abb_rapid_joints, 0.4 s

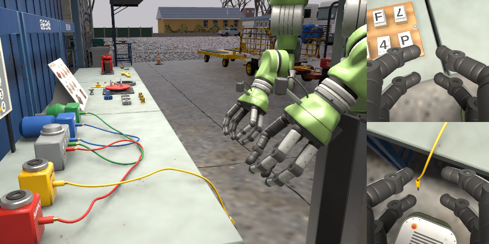R joints -55 -45 81 80 13 -103 151, 390 103 126, 54 22 -81, 37 -93 0, 30, tips 18 -23 146, 18 23 147, -18 23 147, -18 -23 147. L joints 51 -15 85 49 78 -121 78, 494 480 199, 62 -16 -77, -25 -97 0, 16, tips 18 16 147, 18 -16 147, -18 -16 147, -18 16 146. Torso joints 737. Base. Camera 729 932 427, -20 -94 -28, -98 21 -1
T_ROB_R: MoveAbsJ [-54.9,-45.1,81.2,79.8,13.2,-102.6,151.3], vmax, fine, tool0;
T_ROB_R: g_MoveTo 30.0;
T_ROB_R: Set_thumb [18.4,-22.9,146.4];
T_ROB_R: Set_index [18.4,23.1,146.5];
T_ROB_R: Set_middle [-18.4,22.8,146.8];
T_ROB_R: Set_ring [-18.4,-22.9,146.7];
T_ROB_L: MoveAbsJ [51.4,-14.8,84.6,49.1,78.1,-121.5,78.1], vmax, fine, tool0;
T_ROB_L: g_MoveTo 16.2;
T_ROB_L: Set_thumb [18.4,16.0,146.5];
T_ROB_L: Set_index [18.4,-16.2,146.6];
T_ROB_L: Set_middle [-18.4,-16.2,146.5];
T_ROB_L: Set_ring [-18.4,15.8,146.4];
Set_torso [737.1];
Set_base [0.0,0.0,0.0];

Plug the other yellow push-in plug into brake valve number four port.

T_ROB_R: MoveAbsJ [-52.8,-40.2,78.1,75.1,12.3,-98.2,148.4], vmax, fine, tool0;
T_ROB_R: g_MoveTo 8.2;
T_ROB_R: Set_thumb [18.4,-10.2,141.9];
T_ROB_R: Set_index [18.4,5.3,139.5];
T_ROB_R: Set_middle [-18.4,4.0,139.2];
T_ROB_R: Set_ring [-18.4,-4.1,139.2];
T_ROB_L: MoveAbsJ [51.4,-14.7,84.6,49.1,78.1,-121.5,78.1], vmax, fine, tool0;
T_ROB_L: g_MoveTo 16.5;
T_ROB_L: Set_thumb [18.4,15.8,146.7];
T_ROB_L: Set_index [18.4,-16.5,146.8];
T_ROB_L: Set_middle [-18.4,-16.1,146.3];
T_ROB_L: Set_ring [-18.4,15.7,146.4];
